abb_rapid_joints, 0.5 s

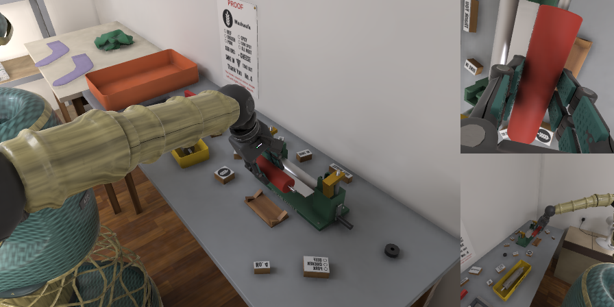R joints 138 29 55 112 115 51 121, 704 3 145, 30 25 -92, -73 -56 -39, 39. Torso joints 410. Camera 692 -680 722, -9 79 -61, 100 6 -6
MoveAbsJ [138.3,29.3,54.6,111.9,115.3,50.5,120.9], vmax, fine, tool0;
g_MoveTo 39.0;
Set_torso [410.0];

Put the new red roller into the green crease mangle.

MoveAbsJ [135.3,24.2,58.1,100.1,118.5,52.1,116.1], vmax, fine, tool0;
g_MoveTo 28.3;
